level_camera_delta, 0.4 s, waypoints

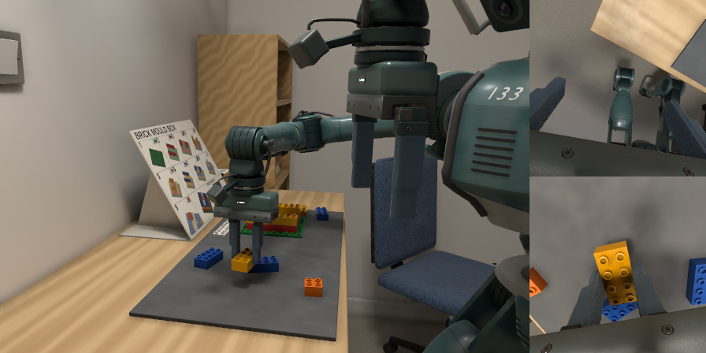R -30 304 753, 0 100 0, -94 0 34, 30. L 117 97 417, 0 100 0, -8 0 100, 110. Base. Camera 368, 0 20 98, 100 -2 0

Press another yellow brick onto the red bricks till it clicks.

R550468651501490499470 L500500500 B500500500
